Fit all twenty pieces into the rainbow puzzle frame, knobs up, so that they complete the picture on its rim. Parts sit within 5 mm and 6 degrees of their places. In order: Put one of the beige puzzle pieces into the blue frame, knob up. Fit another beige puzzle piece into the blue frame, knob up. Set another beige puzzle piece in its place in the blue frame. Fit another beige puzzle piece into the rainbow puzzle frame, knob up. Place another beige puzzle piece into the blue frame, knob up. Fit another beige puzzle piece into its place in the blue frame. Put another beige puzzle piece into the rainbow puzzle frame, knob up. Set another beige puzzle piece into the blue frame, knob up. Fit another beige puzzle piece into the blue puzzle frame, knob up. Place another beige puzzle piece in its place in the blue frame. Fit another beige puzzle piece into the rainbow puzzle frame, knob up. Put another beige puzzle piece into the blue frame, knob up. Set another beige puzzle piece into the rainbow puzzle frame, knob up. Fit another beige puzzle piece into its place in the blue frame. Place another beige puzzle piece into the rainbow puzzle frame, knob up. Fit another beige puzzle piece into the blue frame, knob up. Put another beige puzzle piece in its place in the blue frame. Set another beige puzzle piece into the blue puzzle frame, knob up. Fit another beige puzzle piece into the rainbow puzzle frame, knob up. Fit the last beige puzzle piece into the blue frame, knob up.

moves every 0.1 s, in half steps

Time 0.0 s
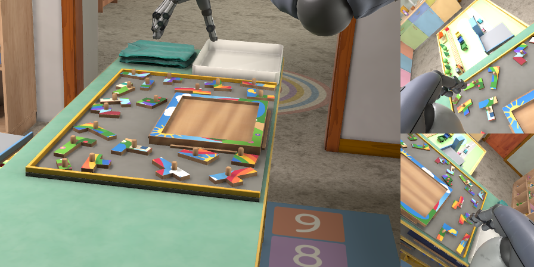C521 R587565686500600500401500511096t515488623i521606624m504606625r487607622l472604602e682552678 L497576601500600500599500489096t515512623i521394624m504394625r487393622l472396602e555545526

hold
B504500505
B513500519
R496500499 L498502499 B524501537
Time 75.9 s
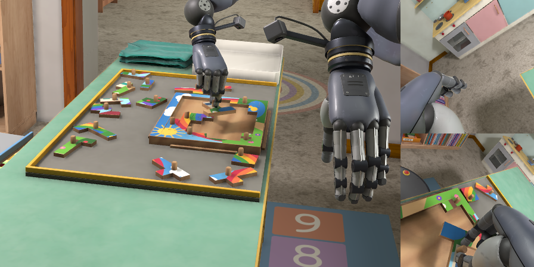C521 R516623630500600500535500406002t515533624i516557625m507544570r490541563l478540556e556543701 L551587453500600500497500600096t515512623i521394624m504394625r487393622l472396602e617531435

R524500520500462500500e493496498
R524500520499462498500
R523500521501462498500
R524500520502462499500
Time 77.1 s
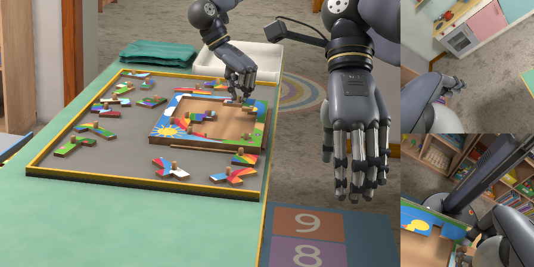C521 R531624643500600500593500464002t515533624i516557625m507544570r490541563l478540556e554544700 L551587453500600500497500600096t515512623i521394624m504394625r487393622l472396602e617531435

R509512508500488500500
R505508503502494499500
hold
R500500500500500500500
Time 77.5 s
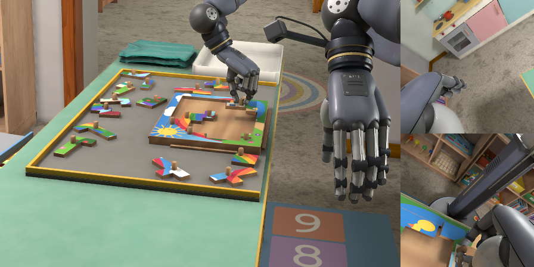C521 R532626644500600501595500470002t515533624i516557625m507544570r490541563l478540556e554545700 L551587453500600500497500600096t515512623i521394624m504394625r487393622l472396602e617531435

hold
hold
R502508499501504502500
R502518499502508501500
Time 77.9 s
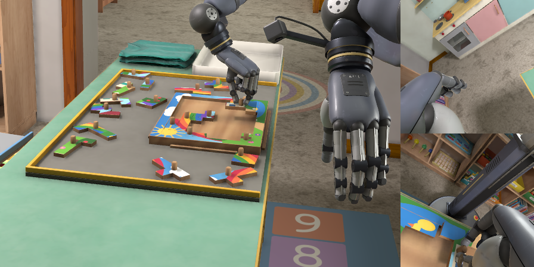C521 R532626644500600501595501469002t515533624i516557625m507544570r490541563l478540556e554545700 L551587453500600500497500600096t515512623i521394624m504394625r487393622l472396602e617531435

R502520499
R499516498500502500500
R499512498
R500510500
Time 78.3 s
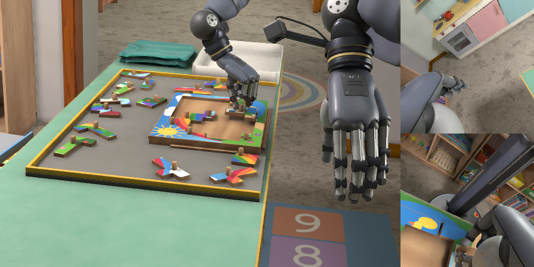C521 R532630644500600502594501467002t515533624i516557625m507544570r490541563l478540556e553546700 L551587453500600500497500600096t515512623i521394624m504394625r487393622l472396602e617531435

R500510500
R502510499
R502508501
R502506501
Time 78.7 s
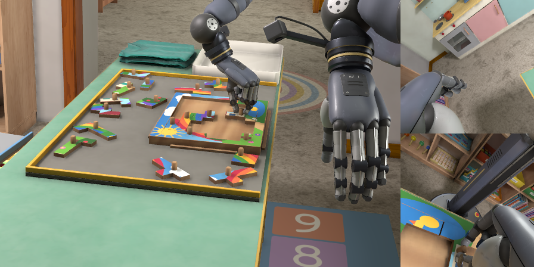C521 R533632644500600501594501467002t515533624i516557625m507544570r490541563l478540556e553547699 L551587453500600500497500600096t515512623i521394624m504394625r487393622l472396602e617531435

R502504501
R502502499
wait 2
Rt499502500i500499500
R500502500t500501500i500501500
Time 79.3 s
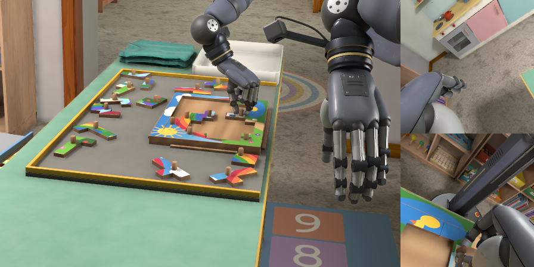C521 R533633644500600501594501467003t515533624i516557625m507544570r490541563l478540556e553547699 L551587453500600500497500600096t515512623i521394624m504394625r487393622l472396602e617531435

Rt500499500i500502500
R500498500t500497500i499503500
R502488499t500496500i499504500
R500478500t500492500i499510500m500500501r500500501l500500501
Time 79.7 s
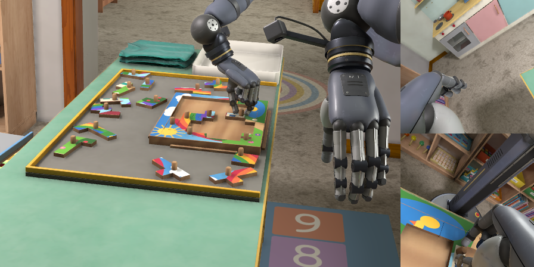C521 R533632644500600501594501467007t515530624i516560625m507544570r490541563l478540556e554547700 L551587453500600500497500600096t515512623i521394624m504394625r487393622l472396602e617531435

R498470492t500495500m500500502r500500502
R498466480500502500500l500499502
R496472457500504500500m500500502l501499502e480498489
R491482432500504500500i500501500m500500502r500499501
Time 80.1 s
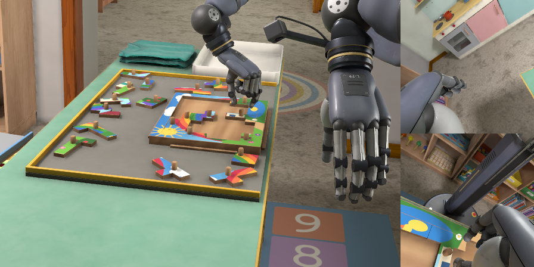C521 R533626639499600501594501465016t515525624i515568625m507543572r490541565l478539558e552546699 L551587453500600500497500600096t515512623i521394624m504394625r487393622l472396602e617531435

R487492410500504500500
R485498398500506500500l500500501
R484500394498506501500
R484500394498506501500
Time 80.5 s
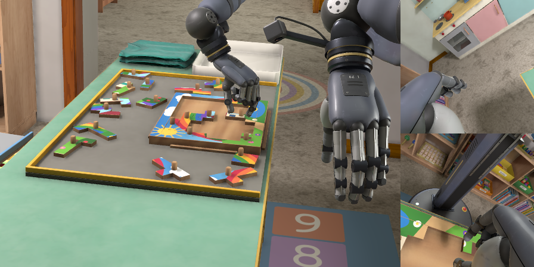C521 R529625618499600501592501462016t515525624i515569625m507543574r491540566l479539560e540553689 L551587453500600500497500600096t515512623i521394624m504394625r487393622l472396602e617531435

R486500394498506501500e441530432
R486500394498506501500e444526427
R486500394500506500500e449526423
R486500394498506501500e453524416
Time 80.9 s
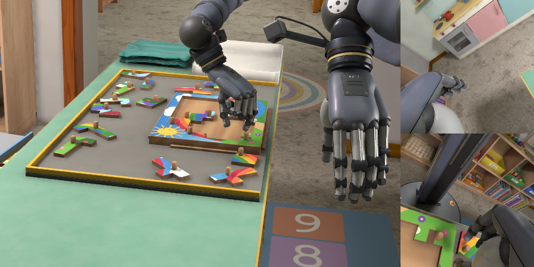C521 R526625594500600501591501458016t515525624i515569625m507543574r491540566l479539560e528560673 L551587453500600500497500600096t515512623i521394624m504394625r487393622l472396602e617531435

R486502394498506501500
R485506396498506501500
R486514402498504501500
R487522412498504501500
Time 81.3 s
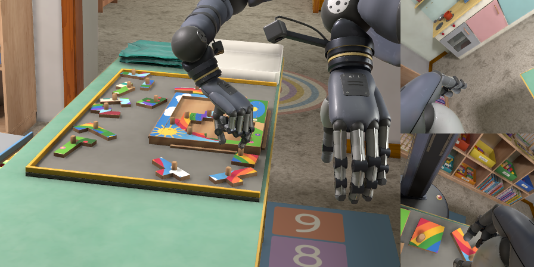C521 R523626572500600501589500454016t515525624i515569625m507543574r491540566l479539560e520565653 L551587453500600500497500600096t515512623i521394624m504394625r487393622l472396602e617531435

R492522436
R496518464498502501500
R498510486
hold
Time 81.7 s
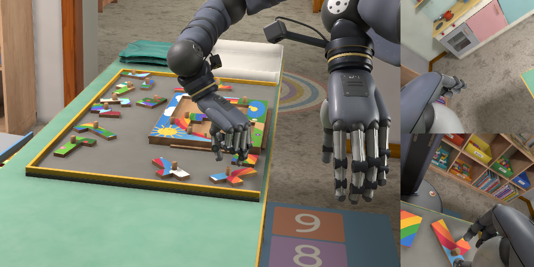C521 R522630562500600500588500453016t515525624i515569625m507543574r491540566l479539560e519568644 L551587453500600500497500600096t515512623i521394624m504394625r487393622l472396602e617531435

R500500500
hold
R500502500t500505500i500496500
R501512502i500495500
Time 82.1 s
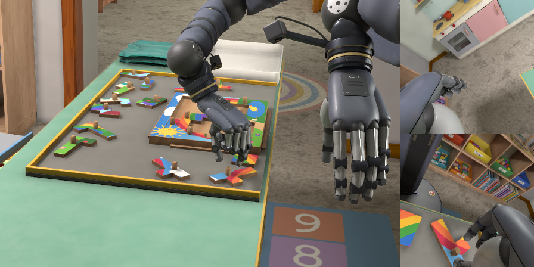C521 R522630562500600500588500453015t515526625i515568625m507543574r491540566l479539560e519568644 L551587453500600500497500600096t515512623i521394624m504394625r487393622l472396602e617531435

R501522502t500505500i500495500
R500524500t500505500i500495500
R500520500t500504500i501495500
R500512500t500505500i501495500
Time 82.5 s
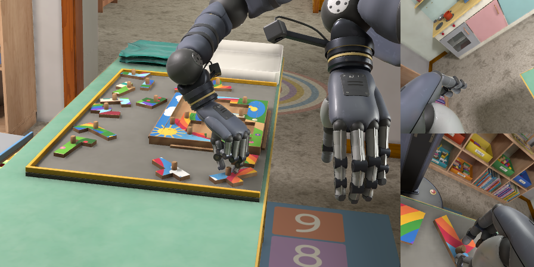C521 R522635562500600500588500453005t515532625i515562626m507543574r491540566l479539560e520570643 L551587453500600500497500600096t515512623i521394624m504394625r487393622l472396602e617531435

Rt500505500i501495500
Rt500505500i500495500
Rt500502499i500497499
Rt500504498i500496498m500500498r499500498l500500498
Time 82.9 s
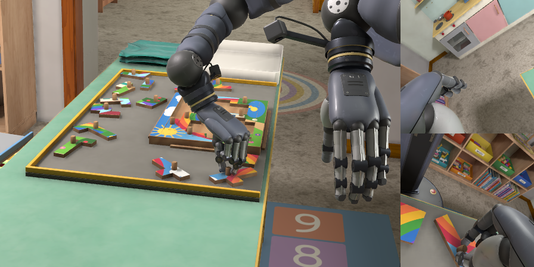C521 R522636562500600500588500453001t515535625i516559626m507543574r491540566l479539560e520571643 L551587453500600500497500600096t515512623i521394624m504394625r487393622l472396602e617531435

Rm500500497
R500498500t500506499i501495499m500500497r500500497l500500497
R500490500t500505499m500500497r500501498l500501498e494488502
R501480502
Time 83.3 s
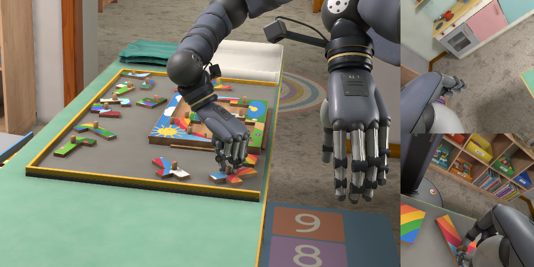C521 R522635562500600500588500453001t515535625i516558626m507544571r490540563l478539557e520570643 L551587453500600500497500600096t515512623i521394624m504394625r487393622l472396602e617531435

R500468508500502500500
R499458517502504499500i500496499
R495454541502508499500t500504499m500500501
R494460564500512500500
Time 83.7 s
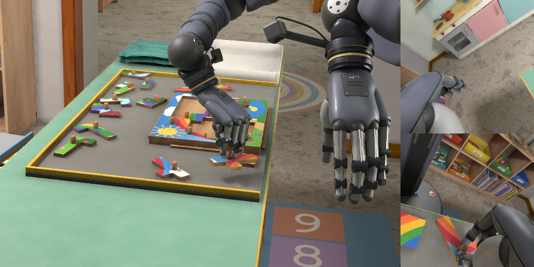C521 R521627566500600500587500450001t515535625i516559626m507544570r490541562l478540556e519566650 L551587453500600500497500600096t515512623i521394624m504394625r487393622l472396602e617531435

R491474586500514500500
R491486598499516498500
R490494603501518498500e539474593
R489498601502518499500e543472585
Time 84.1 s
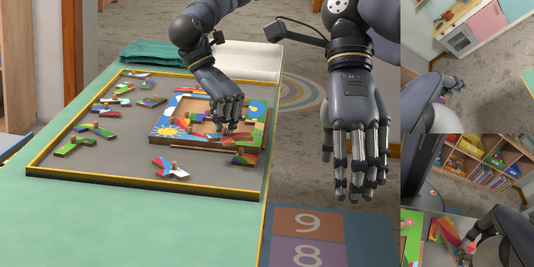C521 R519623587500600500580500440001t515535625i516559626m507544570r490541562l478540556e526561670 L551587453500600500497500600096t515512623i521394624m504394625r487393622l472396602e617531435

R489500601502516499500e548472580
R489502601502516499500e553472574
R489500601499518498500e555470569
R491500600499518498500e556468563
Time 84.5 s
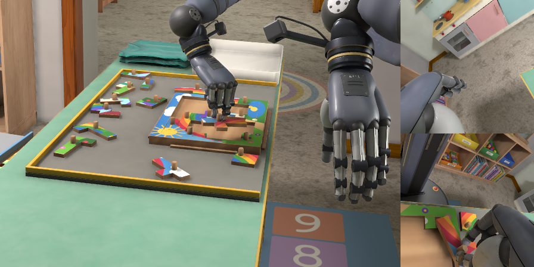C521 R517623609501600500571500430001t515535625i516559626m507544570r490541562l478540556e538554686 L551587453500600500497500600096t515512623i521394624m504394625r487393622l472396602e617531435

R489500601502518499500r500500501
R489500601502516499500
R489500601502516499500
R489500601502518499500
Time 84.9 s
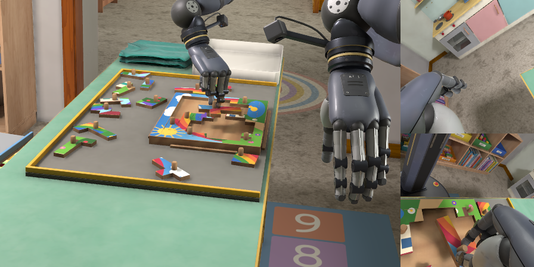C521 R515623631501600501561500421001t515535625i516559626m507544570r490541563l478540556e550547698 L551587453500600500497500600096t515512623i521394624m504394625r487393622l472396602e617531435

R489500601501518498500
R489500601501518498500
R489500601500518500500
R489502601500516500500
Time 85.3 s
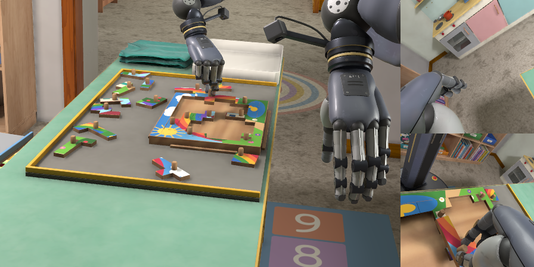C521 R512623654502600501550500413001t515535625i516559626m507544570r490541563l478540556e559541703 L551587453500600500497500600096t515512623i521394624m504394625r487393622l472396602e617531435

R492506594502516499500
R493512583502514499500
R494514560502510499500
R495512535500506500500
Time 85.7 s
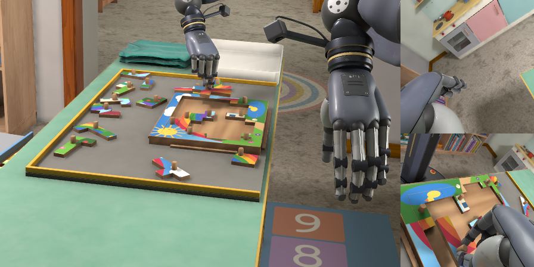C521 R511625672503600501540500409001t515535625i516559626m507544570r490541563l478540556e563539705 L551587453500600500497500600096t515512623i521394624m504394625r487393622l472396602e617531435

R498506515
hold
R500500500502500499500
hold
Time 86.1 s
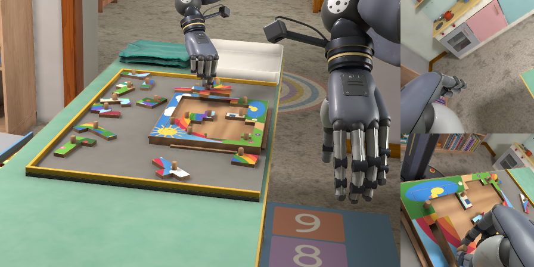C521 R510626674503600501539500408001t515535625i516559626m507544570r490541563l478540556e563539705 L551587453500600500497500600096t515512623i521394624m504394625r487393622l472396602e617531435

hold
R500504500498496499500
R500508500493494498500
R498510501493492496500
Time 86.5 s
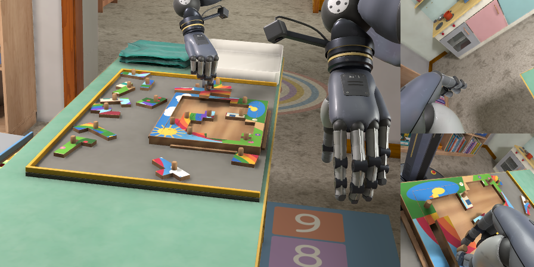C521 R510626674504600499541498409001t515535625i516559626m507544570r490541563l478540556e562541704 L551587453500600500497500600096t515512623i521394624m504394625r487393622l472396602e617531435

R499512502493492496500
R498512501495496497500
R500514500
R500512500
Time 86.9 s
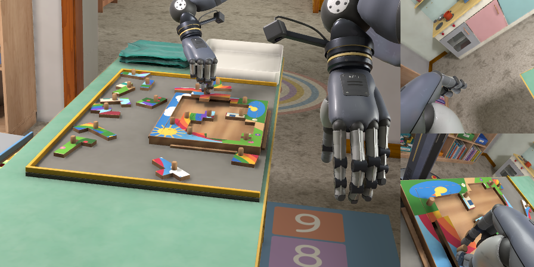C521 R510629674506600495545493411001t515535625i516559626m507544570r490541563l478540556e559543703 L551587453500600500497500600096t515512623i521394624m504394625r487393622l472396602e617531435

R501510502e493498498
R501510502
R500510500
R502508501
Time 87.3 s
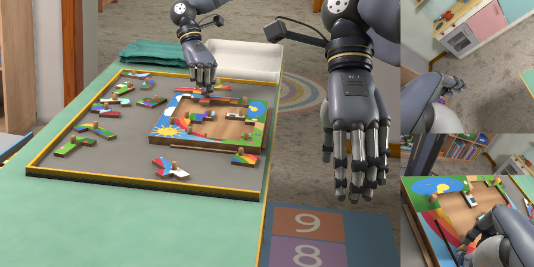C521 R510632674506600496544493411001t515535625i516559626m507544570r490541563l478540556e558544702 L551587453500600500497500600096t515512623i521394624m504394625r487393622l472396602e617531435

R502506501
R501504502
hold
hold
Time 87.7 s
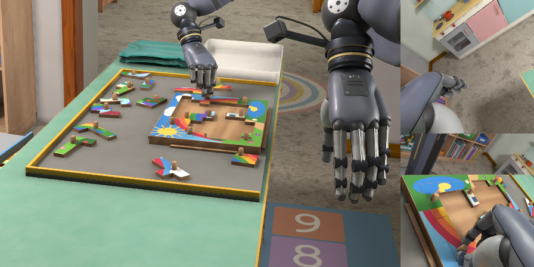C521 R510633674506600496544493411001t515535625i516559626m507544570r490541563l478540556e558544702 L551587453500600500497500600096t515512623i521394624m504394625r487393622l472396602e617531435

R500502500t500502500i501496499
Rt500501500i500499500
Rt500499500i500501500
R500498500t500498500i499502500
R500490500t500497500i499504500
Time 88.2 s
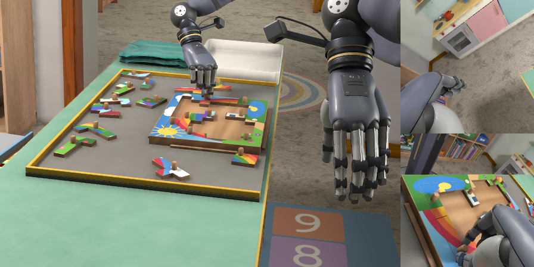C521 R511633674506600496544494411003t515534625i515560626m507544570r490541563l478540556e558544702 L551587453500600500497500600096t515512623i521394624m504394625r487393622l472396602e617531435

R500480500t500496500i499505500
R499470502500502500500t500492499i499509499m500500502r500500501l500500501
R495464506500506500500i500507499r500500502l500499502
R489472513500516500500t500495500m499500502l501499503
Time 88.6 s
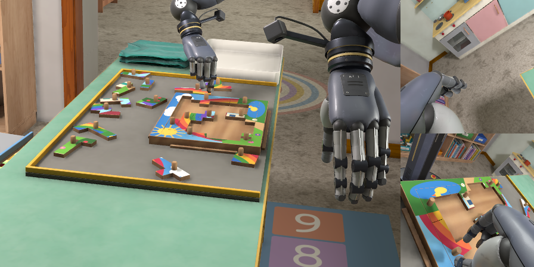C521 R510627675506600496543494410014t515527624i515568625m507544572r490541564l478540557e560541704 L551587453500600500497500600096t515512623i521394624m504394625r487393622l472396602e617531435

R481484522500526500500m499500502r500500502l501500501
R475494528500532500500l501500501
R473498531500536500500m500500501
R471500531501540502500
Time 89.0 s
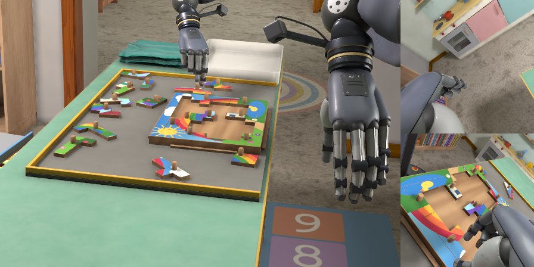C521 R505625680505600495521494402017t515525625i515569625m506544574r490541566l479539559e561540704 L551587453500600500497500600096t515512623i521394624m504394625r487393622l472396602e617531435

R472500533502540501500
R472500533502538501500i500499500
R471500531501538502500
R471500531501538502500
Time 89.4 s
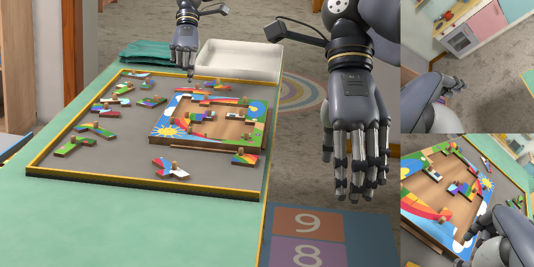C521 R498625687502600494491495401017t515525625i515569625m506544574r490541566l479539559e563540705 L551587453500600500497500600096t515512623i521394624m504394625r487393622l472396602e617531435

R472500533502538499500
R472500533502540499500
R473500531501540502500
R473500531501538502500
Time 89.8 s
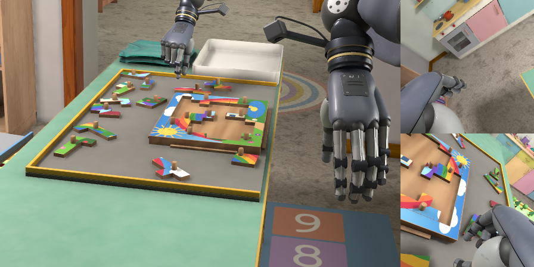C521 R493625694501600495465495406017t515525625i515569625m506544574r490541566l479539559e564539705 L551587453500600500497500600096t515512623i521394624m504394625r487393622l472396602e617531435

R471500531502538501500
R470500532502538499500
R471498531502538499500
R471500531502538499500
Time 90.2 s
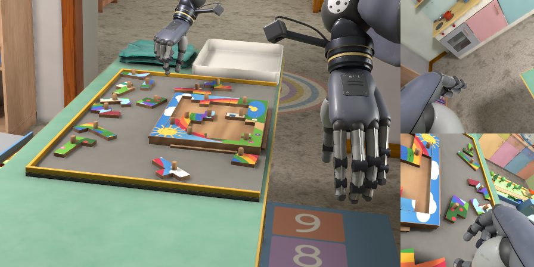C521 R486625702500600496437496423017t515525625i515569625m506544574r490541566l479539559e564539705 L551587453500600500497500600096t515512623i521394624m504394625r487393622l472396602e617531435

R471500531502540501500
R471500531502540501500
R471498531502538499500
R471498531500538500500
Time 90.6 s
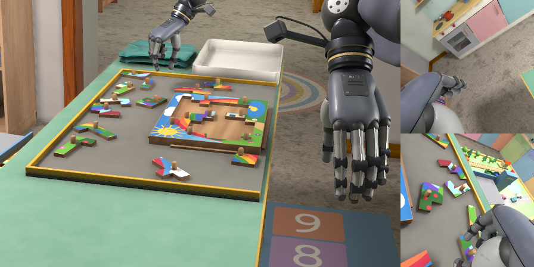C521 R479625709499600497417497445017t515525625i515569625m506544574r490541566l479539559e564539705 L551587453500600500497500600096t515512623i521394624m504394625r487393622l472396602e617531435

R471500531502538499500
R471500531502538499500
R471500531502538499500
R471500531502540499500e488500495
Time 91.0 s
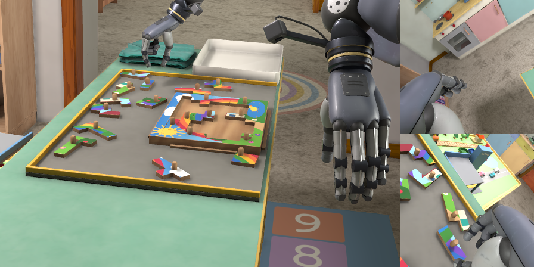C521 R473625716499600498404498471017t515525625i515569625m506544574r490541566l479539559e562540705 L551587453500600500497500600096t515512623i521394624m504394625r487393622l472396602e617531435

R471500531502540499500e484498494
R470500532502538499500e483500490
R470500532502538499500e478504490
R472500533500540500500
